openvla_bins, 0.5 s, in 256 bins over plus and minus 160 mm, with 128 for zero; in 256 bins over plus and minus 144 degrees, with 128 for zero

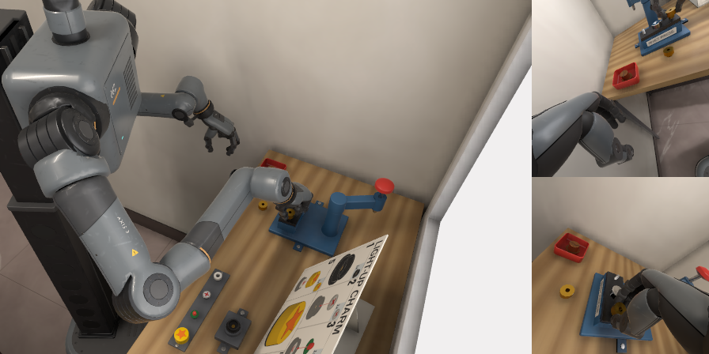R 63 95 1116, -7 70 71, 72 -46 52, 16, tips 16 31 123, 25 64 125, 6 64 124, -13 42 58. L -146 -89 1325, -17 70 69, -98 -7 -17, 40, tips 17 -18 123, 26 -75 124, 6 -75 125, -13 -40 67. Base. Camera 932, 6 -70 -71

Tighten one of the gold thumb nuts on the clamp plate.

129 128 128 125 167 168 5 128 129 128 128 127 128 128 127 127 128 129 127 128 128 128 128 128 128 108 128 128 128 128 128 128 128 128 128 128 128 128 128 128 128
